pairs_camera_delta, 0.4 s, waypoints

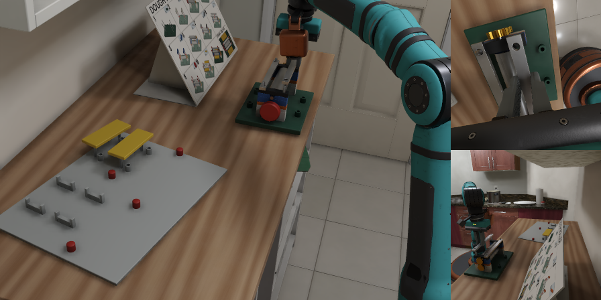R 185 -241 1595, -6 83 55, 96 20 -20, 15. Camera 807, 6 -83 -55

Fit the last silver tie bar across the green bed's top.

position x=-1 y=+15 z=+9 grip=-15
